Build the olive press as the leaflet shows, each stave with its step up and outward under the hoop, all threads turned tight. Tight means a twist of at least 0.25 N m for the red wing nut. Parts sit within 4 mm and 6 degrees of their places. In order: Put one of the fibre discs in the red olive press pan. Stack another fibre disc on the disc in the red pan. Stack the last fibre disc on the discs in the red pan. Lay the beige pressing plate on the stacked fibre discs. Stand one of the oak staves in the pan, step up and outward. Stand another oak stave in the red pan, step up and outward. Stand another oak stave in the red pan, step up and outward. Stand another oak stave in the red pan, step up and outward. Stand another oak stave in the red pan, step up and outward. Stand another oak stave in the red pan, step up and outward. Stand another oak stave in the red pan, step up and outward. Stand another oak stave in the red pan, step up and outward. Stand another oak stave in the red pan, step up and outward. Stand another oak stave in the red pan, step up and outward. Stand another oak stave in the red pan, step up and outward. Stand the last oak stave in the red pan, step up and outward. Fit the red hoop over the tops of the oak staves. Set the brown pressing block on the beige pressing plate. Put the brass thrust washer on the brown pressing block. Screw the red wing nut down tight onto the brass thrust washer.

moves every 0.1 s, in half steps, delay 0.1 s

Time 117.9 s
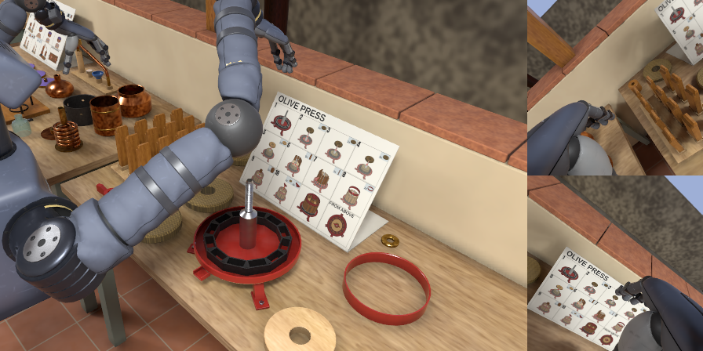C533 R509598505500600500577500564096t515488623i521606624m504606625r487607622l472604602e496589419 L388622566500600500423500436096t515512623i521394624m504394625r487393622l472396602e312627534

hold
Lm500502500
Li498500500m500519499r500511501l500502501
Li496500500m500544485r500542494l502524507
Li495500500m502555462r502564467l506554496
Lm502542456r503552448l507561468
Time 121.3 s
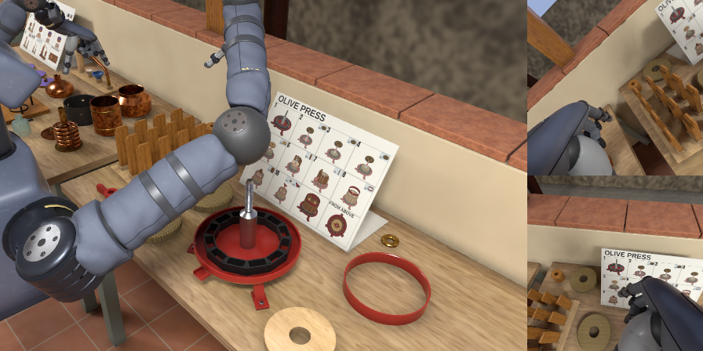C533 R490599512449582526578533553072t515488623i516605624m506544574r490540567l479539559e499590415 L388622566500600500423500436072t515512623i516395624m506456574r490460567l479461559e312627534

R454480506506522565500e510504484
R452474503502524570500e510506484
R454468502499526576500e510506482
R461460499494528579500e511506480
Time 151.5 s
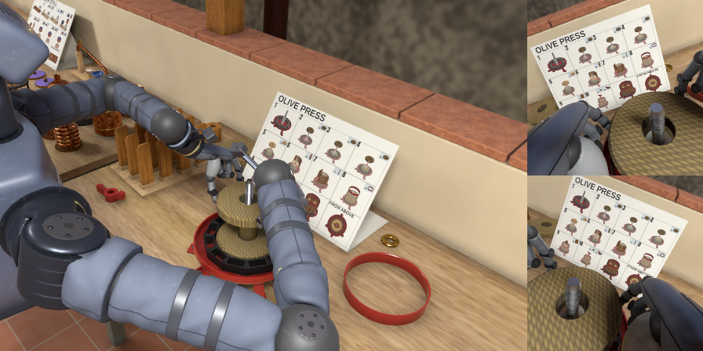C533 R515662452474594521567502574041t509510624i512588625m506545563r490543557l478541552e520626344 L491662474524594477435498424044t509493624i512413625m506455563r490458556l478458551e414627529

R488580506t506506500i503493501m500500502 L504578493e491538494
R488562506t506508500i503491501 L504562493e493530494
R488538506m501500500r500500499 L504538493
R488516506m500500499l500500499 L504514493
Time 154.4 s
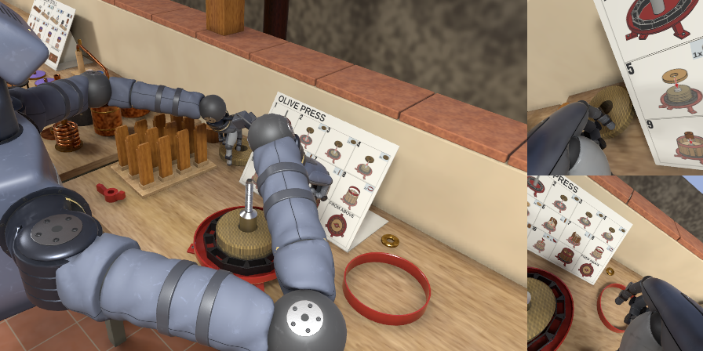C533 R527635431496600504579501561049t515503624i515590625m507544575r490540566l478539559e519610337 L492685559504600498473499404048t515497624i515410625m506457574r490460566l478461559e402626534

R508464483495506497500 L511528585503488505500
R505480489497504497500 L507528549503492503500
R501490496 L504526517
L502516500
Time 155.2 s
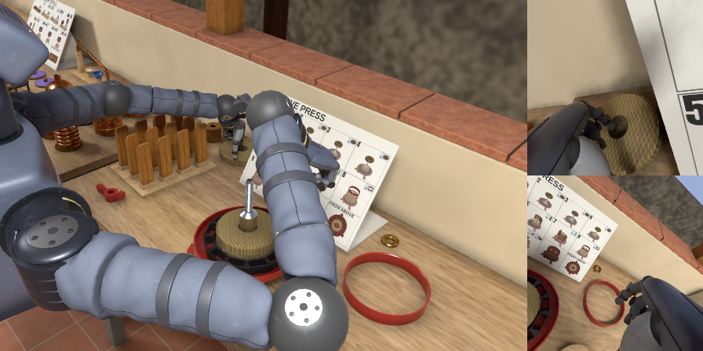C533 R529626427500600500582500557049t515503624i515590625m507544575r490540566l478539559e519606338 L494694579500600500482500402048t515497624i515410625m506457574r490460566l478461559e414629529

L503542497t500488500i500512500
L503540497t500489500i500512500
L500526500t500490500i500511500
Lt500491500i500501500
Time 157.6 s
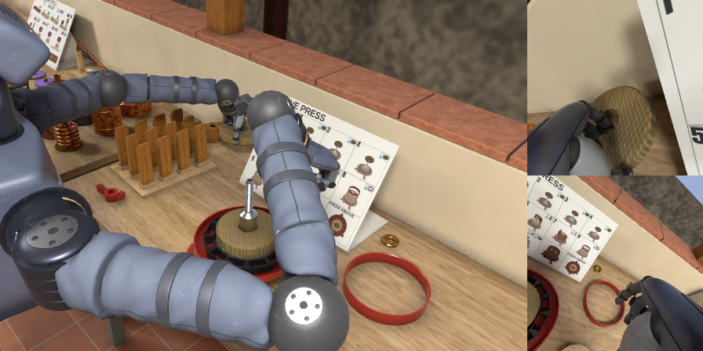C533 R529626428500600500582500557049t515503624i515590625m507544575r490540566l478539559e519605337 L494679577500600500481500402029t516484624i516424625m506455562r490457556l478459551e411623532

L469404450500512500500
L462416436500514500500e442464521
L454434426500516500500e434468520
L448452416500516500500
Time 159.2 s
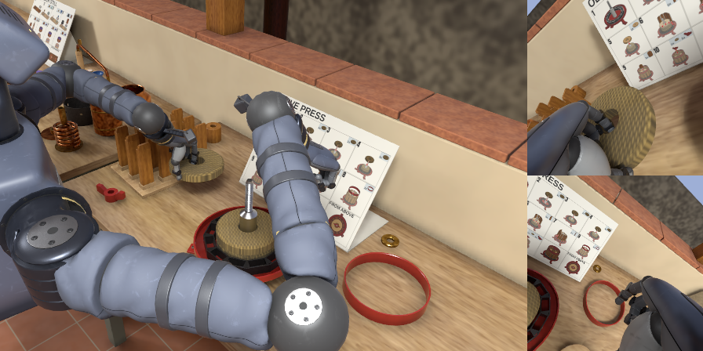C533 R529627427500600500582500557049t515503624i515590625m507544575r490540566l478539559e519605337 L461672512500600500451500413029t516484624i516424625m506455562r490457556l478459551e384623539

L489584450500504500500e525546487
L492582465500504500500e518546486
L496568483e509534490
L497548493
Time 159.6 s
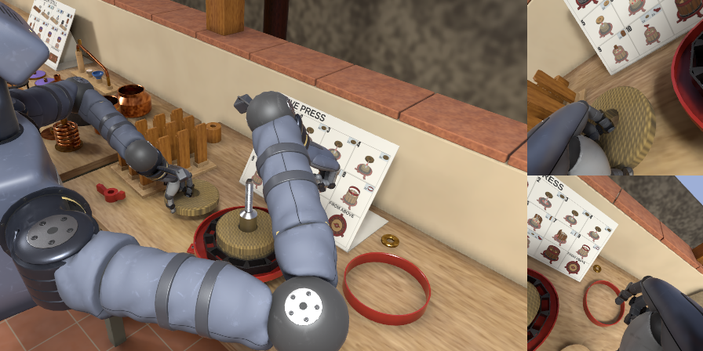C533 R529627427500600500582500557049t515503624i515590625m507544575r490540566l478539559e519605337 L457692499500600500447500415029t516484624i516424625m506455562r490457556l478459551e389632536

L499532498
L499524498
L500512500
hold
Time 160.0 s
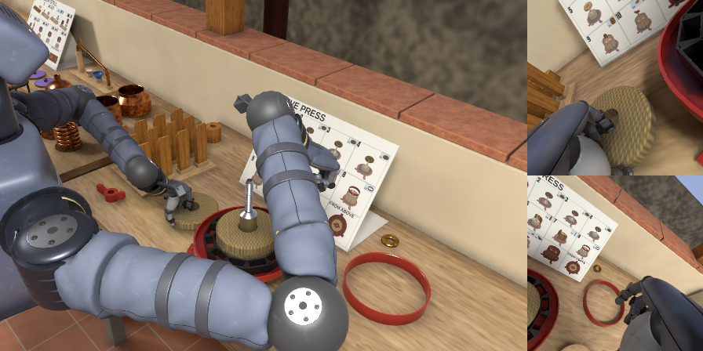C533 R529627427500600500582500557049t515503624i515590625m507544575r490540566l478539559e519605337 L457701498500600500447500415029t516484624i516424625m506455562r490457556l478459551e389637535

hold
Rt500505500i500495500 L500502500t501483497i501518496
Rt500504500m500500499 Lt500494499i500506499
Rt500509500i500491500m500500497r500500497l501500498 Lt500501500i500499500
Rt500502500i500498500m499500500r500499500l501500500 Lt500502500i500498500
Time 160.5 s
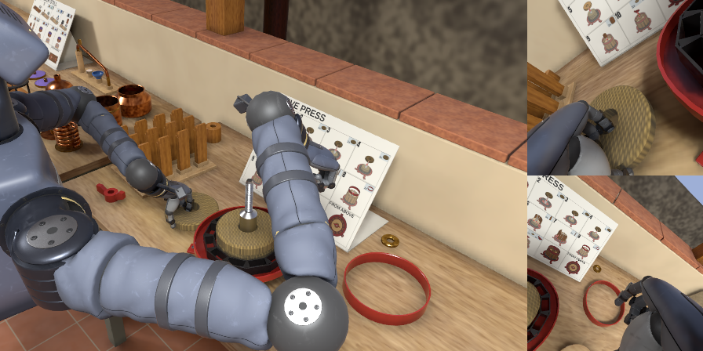C533 R529627427500600500582500557044t515506624i515587625m507544574r490540566l478539559e519605337 L457701498500600500447500415030t516485624i515424625m506455562r490457556l478459551e389637535

Rm500500501r500500501 Lt501503500i501497500
Lt500504500i500496500
Rl500500501 Lt500506500i500493500m500501505r500502504l500501504
Ri500501500 Lm500502507l500501503
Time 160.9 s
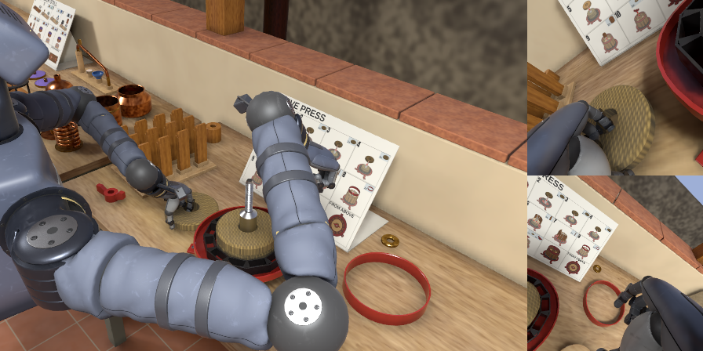C533 R529627427500600500582500557040t515509624i515584625m506544574r490540566l479539559e519605337 L457702498500600500447500415037t516489624i516419625m506455562r490457556l478459551e389637535

Lt500502500i500497500m500501508r500502507l501502506
Lm500500506l500500503
Lm500500505l500500503
Lt499500500r500500502l500500502
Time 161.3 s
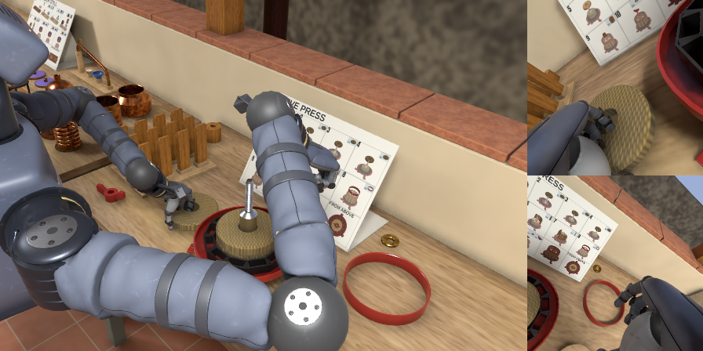C533 R529627427500600500582500557041t515508624i515585625m507544574r490540566l479539560e519605337 L457702498500600500447500415041t516492624i515415625m506456572r490459563l478460556e389637535

L500496500r500500502
L500484500
L500470500r500500502l501500501
R498500501500498500500 L500462500
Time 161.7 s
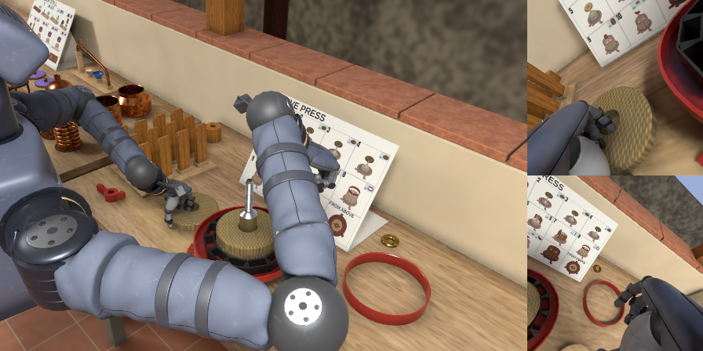C533 R529627427500600500582500557041t515508624i515585625m507544574r490540566l479539560e519605337 L457699498500600500447500415041t515492624i515415625m506457574r490459565l478460558e389636535

R491502502500496500500 L501462502500504500500
R473512512498490500500 L507470506498516500500l500501501
R450522521499480498500 L512480509499528498500e470470514
R424536536497468497500 L517488514497542495500e456466512
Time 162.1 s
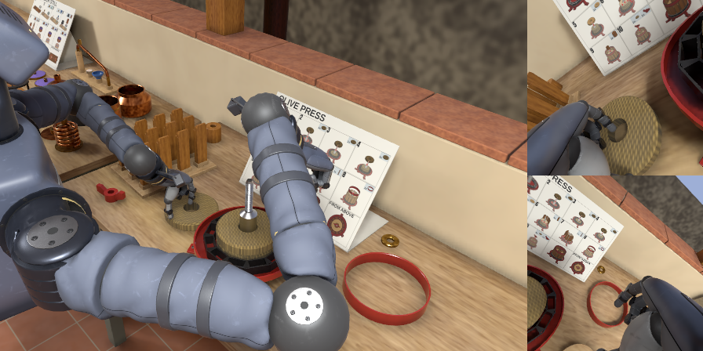C533 R525628429500600499579500562041t515508624i515585625m507544574r490540566l479539560e519605338 L458692499500600500440500420041t515492624i515415625m506457574r490459566l479461559e387633536

R405546546497460497500 L522490520493554494500e440464511
R397554554495456495500 L526492522491562494500e432466509
R394558560495454495500 L526494522491566494500e443466505
R394562566495454495500 L528496523489566495500
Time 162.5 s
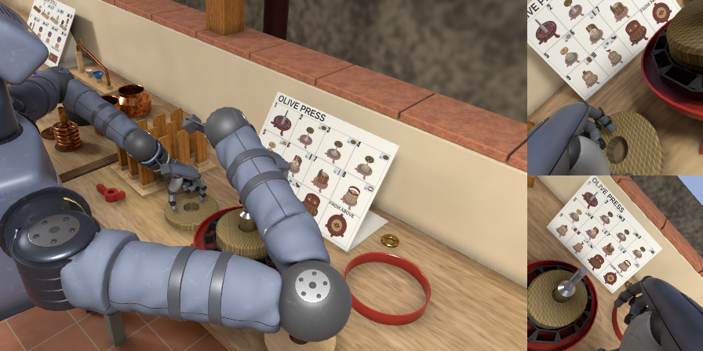C533 R505638439505600497557500582041t515508624i515585625m507544574r490540566l479539560e522608346 L463691503503600494413500450041t515492624i515415625m506457574r490459566l479461560e377625538

R402562568497454493500 L528496523486566497500
R416556563497458493500 L526496522486558497500
R427548557499464494500e498520580 L524496522488550497500e514468503
R435544557499468494500 L522496520490548498500e524472503
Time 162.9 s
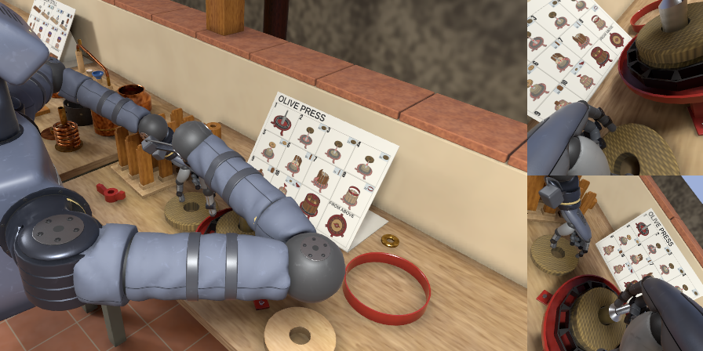C533 R485651453511599496528500596041t515508624i515585625m507544574r490540566l479539560e524614366 L469690507500599485400499493041t515492624i515415625m506457574r490459566l479461560e372619539

R439544558499468494500 L522496520492546500500
R439546560499468496500 L521498517491546502500
R437548568501466494500 L521498517489550502500
R431556578502460492500 L524498520489558504500
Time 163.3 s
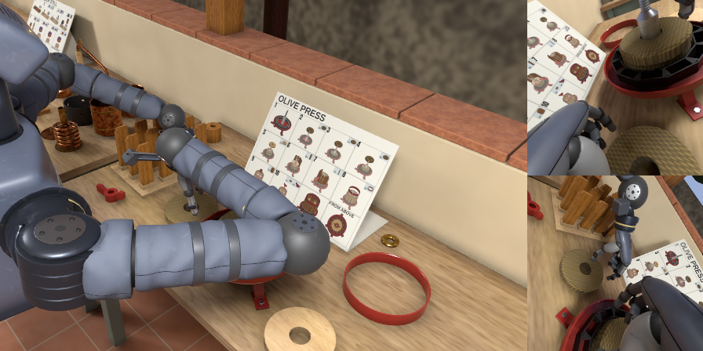C533 R472661466516599498505501600041t515508624i515585625m507544574r490540566l479539560e522618383 L473689511493598480404499527041t515492624i515415625m506457574r490459566l479461560e378617539

R425562585502456492500e463530588 L528498521488564506500
R424566589501456494500e460528583 L530498519488566506500
R429570586503458495500e453534577 L528500519491562504500
R432572581503460495500e451534571 L527502518495558505500
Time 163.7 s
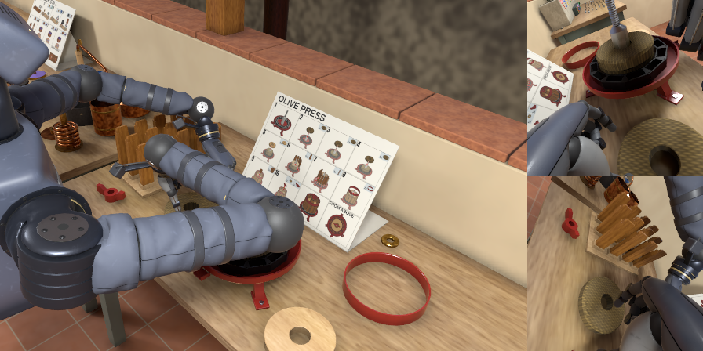C533 R456674484520598505473501596041t515508624i515585625m507544574r490540566l479539560e514625402 L479689515480595477426500567041t515492624i515415625m506457574r490459566l479461560e394623537

R441570567503466497500e454532557 L521504517497550505500
R460564548504476499500 L514506511499536504500
R479552528504486501500 L506510508500520502500
R493536511 L503516503
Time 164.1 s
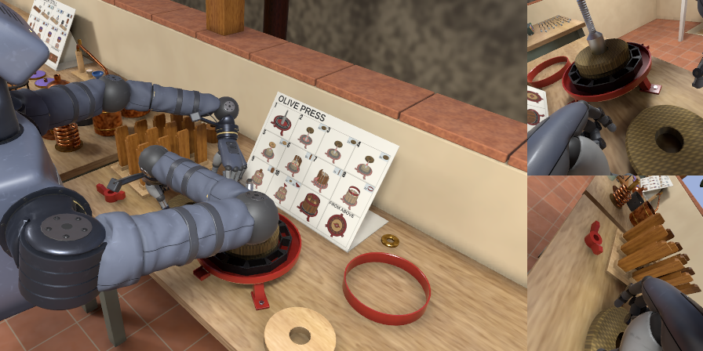C533 R445689497521597511453500588041t515508624i515585625m507544574r490540566l479539560e504632414 L482690518471594483450500587041t515492624i515415625m506457574r490459566l479461560e413626530

R498522501 L500516500
R500510500
L500502502
R502500499
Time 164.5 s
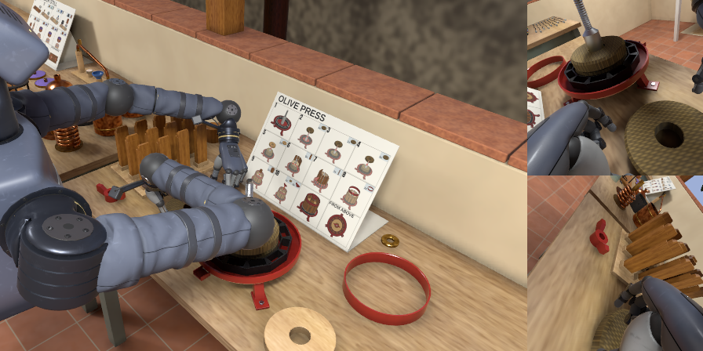C533 R445693498521597512452500588041t515508624i515585625m507544574r490540566l479539560e503635415 L482692519470594483452500588041t515492624i515415625m506457574r490459566l479461560e416628528

hold
hold
R500512500 L498512500
R502526500 L498526500
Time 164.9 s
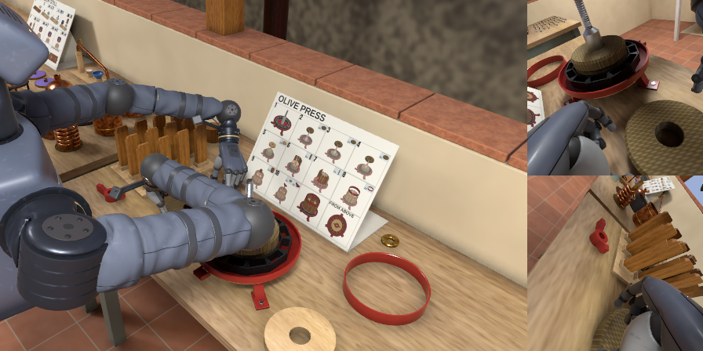C533 R445693498521597512452500588041t515508624i515585625m507544574r490540566l479539560e503635414 L482693519470594483452500587041t515492624i515415625m506457574r490459566l479461560e416628528

R503542503 L497542497
R507546504 L495546497
R515534508 L486534491
R522514511 L478514487
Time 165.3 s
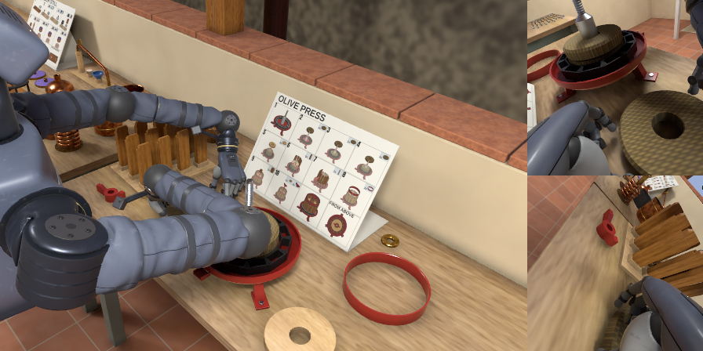C533 R446701499521597512452500588041t515508624i515585625m507544574r490540566l479539560e502640414 L481701518470594483452500587041t515492624i515415625m506457574r490459566l479461560e416632527

R524502512 L476500488
R520498511 L478498489
R519498508e503486503 L483500492
R515496506e503488503 L489498495500502502500t503498501
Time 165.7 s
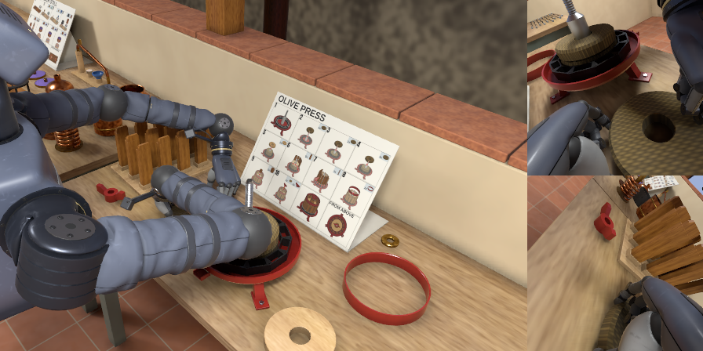C533 R449702501520597512451499587044t520507624i517588625m507544574r490540566l479539560e502640413 L478702516471594484451500587045t511493624i512410625m506457574r490459566l479461560e411633529

R513488505501502496500t495504500i498494500r500500499 L493490496t505493501i503509501m500500499r500500499l500499499
R514476503t495509500i498489500m500500497r500500497l500500498 L493478496t505489500i503513501m500500497r500500497l501500497
R514452501t495510500i498488500l501500497 L493456494e493474511
R517432496500500498500m500500497r500500497 L496434491500500502500m500500497r500500497l501499497e491464514
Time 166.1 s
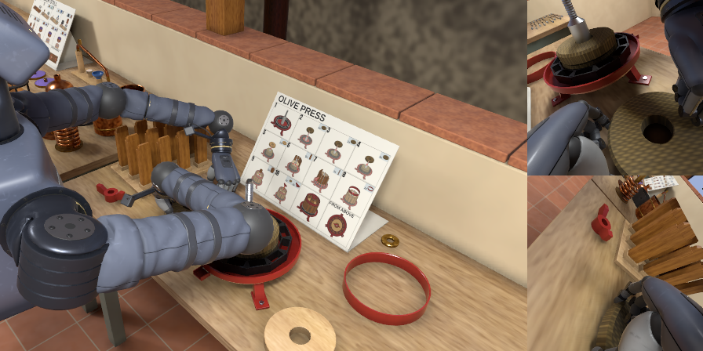C533 R449699501520597512451500587043t521508624i518589625m507544573r490540565l479539559e502638414 L478698516471594484451500587043t509492624i512410625m506457572r490459564l479461558e410632530

R526410485500496498500m500500497r500500497l501500497 L504414482500496502500m500500497r500500497l501500497e486456515
R534396475500494498500m500500497r500500497 L510400476498492501500e491456514
R541388466500492498500 L515394469498492501500m500500497r499500497l500500498e491452510
R544388459500490498500m500500497r500500497l500500498 L519392463500492502500e499454506
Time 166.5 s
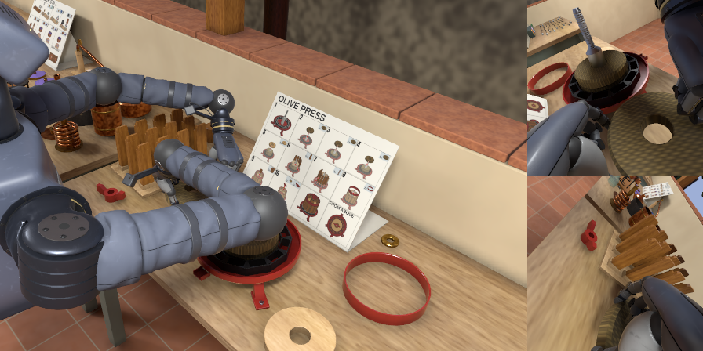C533 R453680497520597512447500585043t521508624i518588625m507544569r490540561l479539555e508627411 L480680513472594482447500585043t509491624i512410625m506457569r491460561l480461555e408623533

R545392455500490498500 L520394457499490504500m500500497r500500497l500500498e501452502
R548392454500492498500m500500497r500501497l500500498 L523396456498490501500e508452500
R551396450500492498500e520462466 L526400451498490501500m500500497r500499498l500499498e513456495
R553398447500490498500m500500497l500501498e529450429 L531402448500490502500e519458490
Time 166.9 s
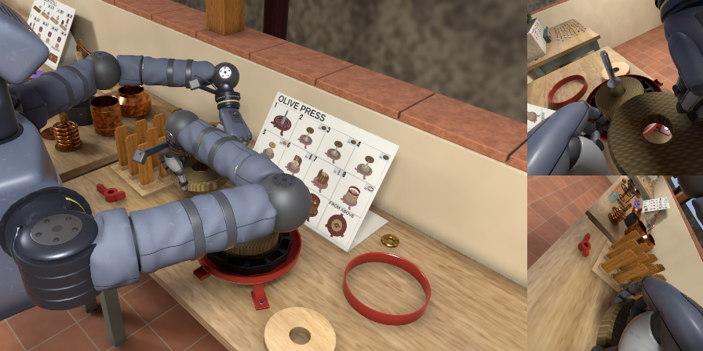C533 R460658487519597514441500581042t521509625i518589625m507544566r490541558l479539553e516613401 L486658505474594480440500580043t509491624i512410625m506457566r491460558l479461553e408613534

R559410440502490499500r499501498e527448418 L536410441500492502500e528458484
R566414435502490499500 L542418436498490501500m500499499r500499499l500499499e536458479
R574428429500488500500m500501499r499501499l500501499 L549432429498490501500e543462473
R581440424500488500500 L556444427498488501500
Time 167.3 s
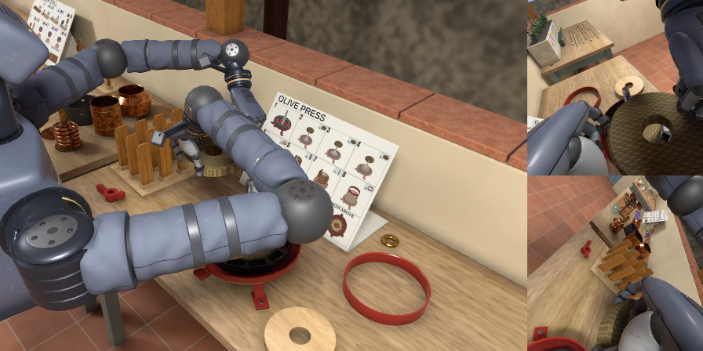C533 R471640473518597516434500575042t522509625i518588625m507544564r490542556l479540552e521604385 L495640494475594478434500575043t509491624i512410625m506456564r490459557l478459551e414604530

R586458423500488498500 L559460423500488502500m500499499r499499499l500499500
R583476425500488498500r500501499l500501500 L558478425500488502500
R572492439500490498500 L548494435498490500500
R558506454500492498500 L536508451498492500500e533494475
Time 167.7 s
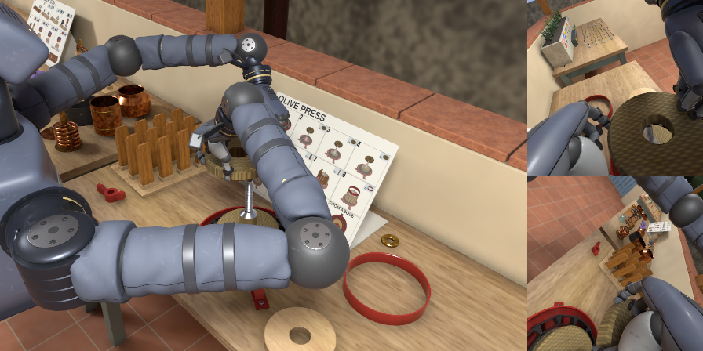C533 R487633457516597517427500568043t521509625i518588625m507545563r490542556l478541551e524605364 L509633480477594476427499568044t509491624i512410625m506455563r490458556l478458551e425599523

R536514476500496498500 L517516469e518500486
R518516492 L504516482
L496512489
R507502504
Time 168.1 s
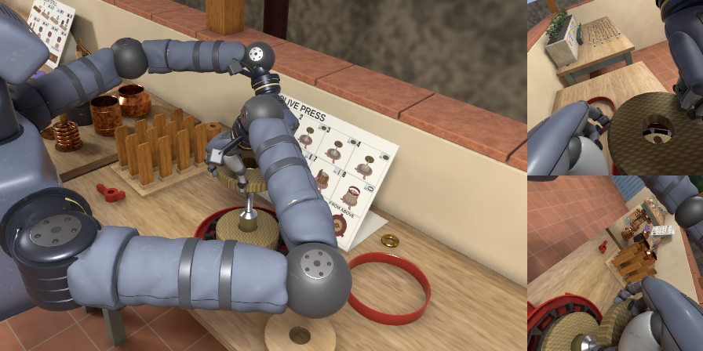C533 R492637452515597518425500566043t521509625i518588625m507545563r490543556l478542551e524609356 L513636475478594475424500565044t509491624i512410625m506455562r489458556l478458551e430599519

hold
hold
R505506503 L494508490
R506520501 L492522490
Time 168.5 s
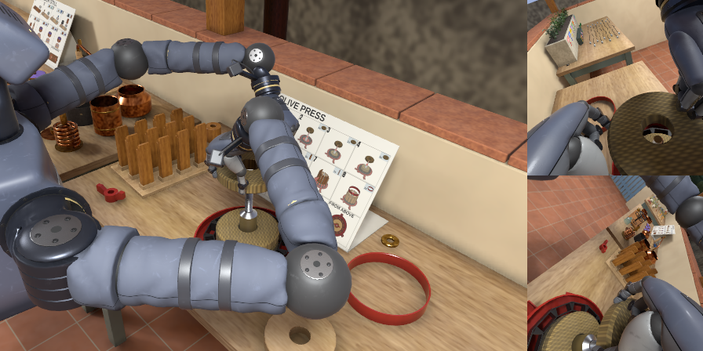C533 R493637452515597518424500566043t521509625i518588625m507545563r490543556l478542551e524609356 L513637475478594475424500565044t509491624i512410625m506455562r489458556l478458551e430599519

R506542501e500512490 L493544488
R506562501 L494564488
R507578504 L494580490
R507584504 L494588492e501540502
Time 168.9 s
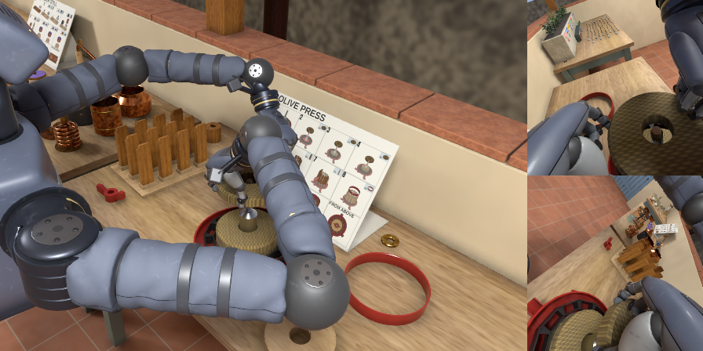C533 R492648451515597517425500566043t521509625i518588625m507545563r490543556l478542551e523613354 L513647475478594475424500565044t509491624i512410625m506455562r489458556l478458551e430604520

R507576504 L494580492
R505564503 L494568490
R505560503e497520497 L492564490
R505560503502500499500 L492564492
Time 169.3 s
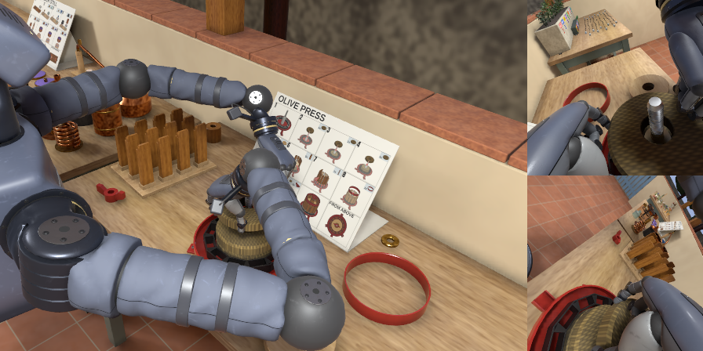C533 R492664451515597517425500566043t521509625i518588625m507545563r490543556l478542551e523621353 L513663475478594474424500565044t509491624i512410625m506455562r489458556l478458551e430612520

R507546504 L494550492
R507530504 L494532490
L494514490
R505500505
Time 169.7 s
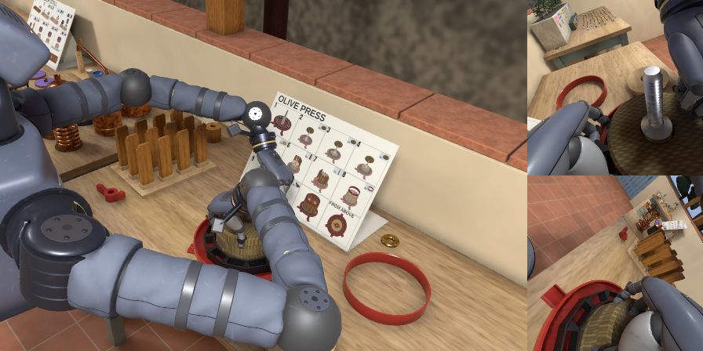C533 R492673451515597517424500565043t521509625i518588625m507545563r490543556l478542551e522625352 L513672475478594474424500565044t509491624i512410625m506455562r489458556l478458551e430618520

hold
hold
R499498496t496508500i499489500 L504500501t506492500r500499500
R491498486t495505500i498492500m500500502r500499502l500499501 L512500511t506495501i503509501m500501503r500500502l500501501
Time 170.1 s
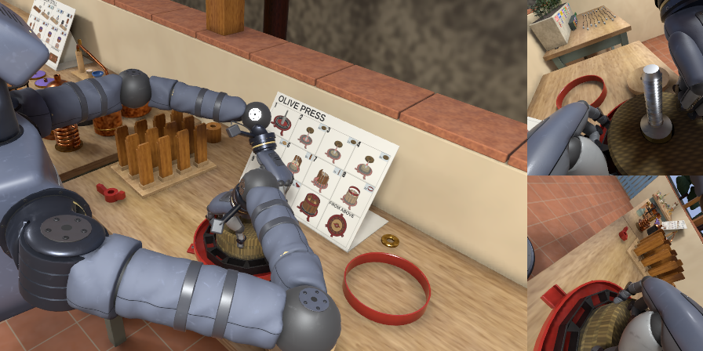C533 R492673451515597518424500565043t521509625i517588625m507545563r490543556l478542551e522625352 L513673475478594475424500565043t509491624i512411625m506455562r489458556l478458551e430618520

R485496478t496498500i498499500m500499507r500499504l501499503 L516498518t505502501i503501501m500502507r500501503l501502505
R481492477t496491500i498508500m500499507r500498508l501497506 L518494521t502508500i501493500m500501507r500502507
R485484484t498491500m500500506r500499505l501498507 L511484513t500509500m500501508r500501505
R495474495m500500506 L503472503t500506500m500500506e502480499
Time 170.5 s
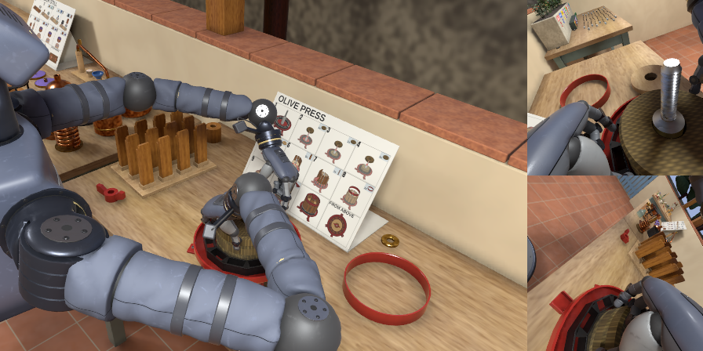C533 R489672447516597518425500566043t515507625i515587626m507544569r490541561l478539555e521625348 L517672479477594474425500566043t515493624i515413626m506456569r490459561l478460555e433619517

R501468496r500500502 L498454500r500500502l500500502e497468505
R506466493498502501500r500500502 L491440494502500499500r500500502e489462512
R518470477495508503500r500500502 L475420474505504497500r500500502
R536474461492514506500r500500502 L460404452508510494500r500500502l500500502
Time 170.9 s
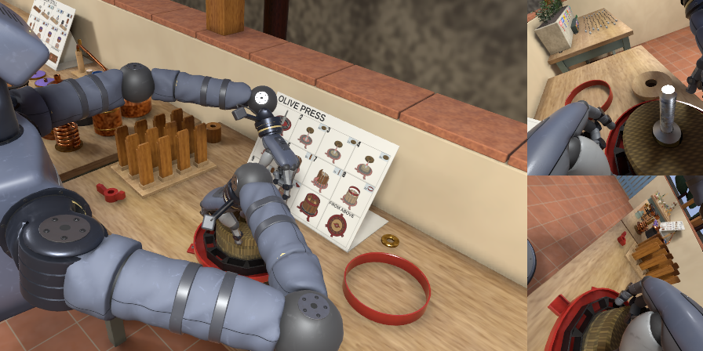C533 R490665445515597517425500567048t515504625i515590626m507544574r490540564l478539559e521622347 L516661478478594475425500566049t515497625i515410626m506457574r490459564l478460558e432614518

R557492441489520512500 L443414427513514489500e468434521
R578508430484524517500 L434434405516520483500r500501501e472434514
R595526426482530523500 L440474388517526479500l501501501e490452500
R605538430482534527500 L452512378518530477500e514470483
